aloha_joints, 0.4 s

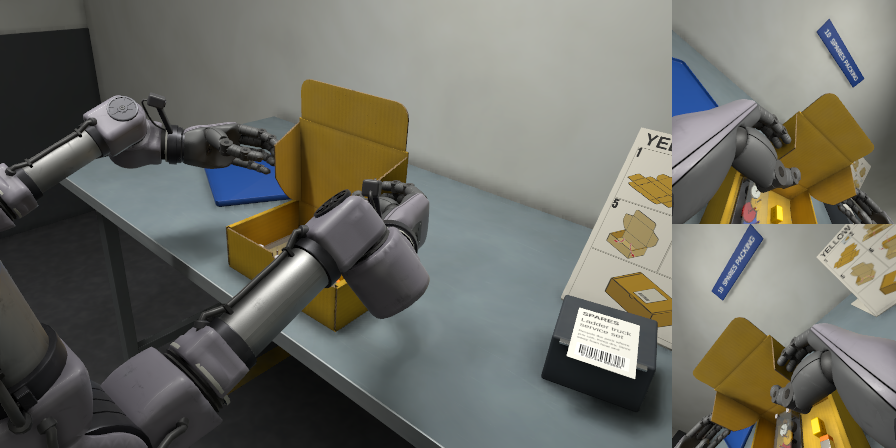R joints 5 3 106 58 -43 37, 575 -121 996, 29 95 -12, 95 -30 -3, 31, tips 15 29 123, 23 75 125, 5 75 125, -13 75 122, -34 75 109. L joints 4 2 106 56 -44 37, 574 113 995, 30 -95 -12, -95 -30 3, 38, tips 15 -20 125, 23 -71 125, 5 -74 125, -13 -75 122, -34 -75 110. Torso joints 491. Base. Camera 30 -562 1317, 65 60 -47, 69 -72 4
[0.078, 0.027, 1.858, 0.985, -0.766, 0.645, 0.39, 0.015, -0.020, 0.125, 0.023, -0.071, 0.125, 0.005, -0.074, 0.125, -0.013, -0.075, 0.122, -0.034, -0.075, 0.110, 0.081, 0.061, 1.854, 1.020, -0.759, 0.642, 0.33, 0.015, 0.029, 0.123, 0.023, 0.075, 0.125, 0.005, 0.075, 0.125, -0.013, 0.075, 0.122, -0.034, 0.075, 0.109, 0.491, 0.000, 0.000, 0.000]

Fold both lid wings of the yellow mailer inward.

[0.236, 0.246, 1.710, 1.219, -0.943, 0.536, 0.47, 0.015, -0.017, 0.125, 0.023, -0.076, 0.125, 0.005, -0.076, 0.125, -0.013, -0.077, 0.122, -0.034, -0.077, 0.110, 0.241, 0.269, 1.700, 1.246, -0.940, 0.526, 0.44, 0.015, 0.020, 0.124, 0.023, 0.074, 0.125, 0.005, 0.074, 0.126, -0.013, 0.074, 0.122, -0.034, 0.074, 0.109, 0.491, 0.000, 0.000, 0.000]
